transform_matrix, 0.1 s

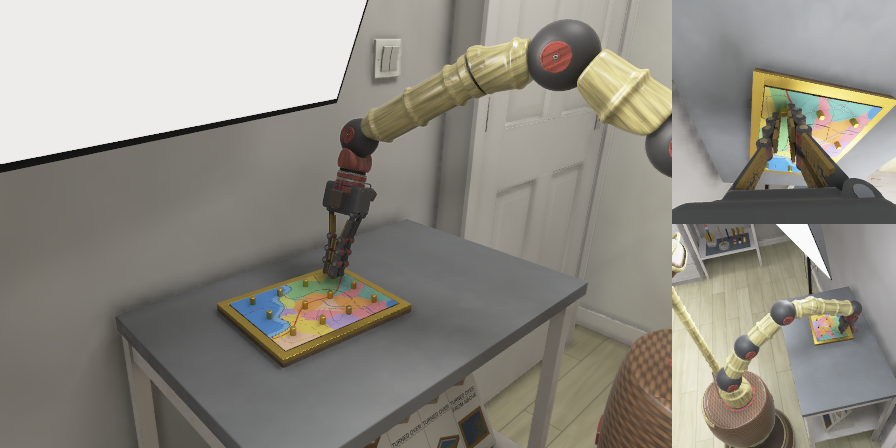R 751 87 46, 2 31 -95, -100 6 0, 10. Base. Camera 188 941 529, 51 -78 -35, -84 -55 1
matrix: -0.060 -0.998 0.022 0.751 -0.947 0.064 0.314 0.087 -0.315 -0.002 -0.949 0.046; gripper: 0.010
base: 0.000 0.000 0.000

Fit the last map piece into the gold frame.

matrix: -0.060 -0.998 0.020 0.752 -0.947 0.063 0.314 0.087 -0.315 0.000 -0.949 0.045; gripper: 0.024
